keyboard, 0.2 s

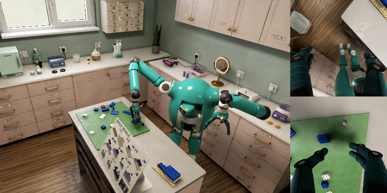R -32 1024 1385, 0 100 0, 50 0 -86, 54, tips 0 -36 146, 12 34 147, -12 35 147. L 509 839 1061, -1 100 0, -96 -1 28, 126, tips 0 75 145, 12 -74 147, -12 -74 147. Base. Camera 1105, 3 50 86, 100 -5 0

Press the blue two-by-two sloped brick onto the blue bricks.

R> a11 f5 w32 e7
